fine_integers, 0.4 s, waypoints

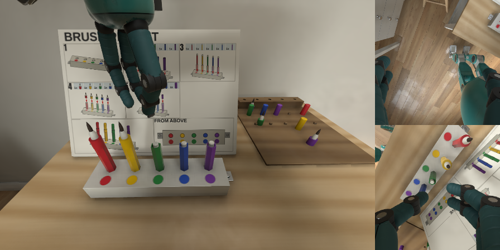R 381 -47 187, 1 0 -100, 96 29 1, 26, tips 0 -22 145, 12 21 147, -12 21 147. L 313 358 418, 0 -1 -100, 1 -100 1, 126, tips 0 75 145, 12 -74 147, -12 -74 147. Base. Head -24 37. Camera 188 -35 277, 73 -33 -60, -41 -91 0
38077,-4692,18695,18725,25163,49,2565,0,-2161,14508,1152,2079,14660,-1151,2148,14686,31340,35812,41776,31343,81,10,12610,0,7513,14545,1152,-7407,14654,-1151,-7407,14654,0,0,0,-4195,6396

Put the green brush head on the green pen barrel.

36182,-13854,17005,10358,29587,-52,2624,0,-2216,14498,1151,2158,14614,-1151,2173,14719,31361,35747,41817,31356,81,19,12610,0,7513,14545,1152,-7407,14654,-1151,-7407,14654,15,19,3,-4150,6376
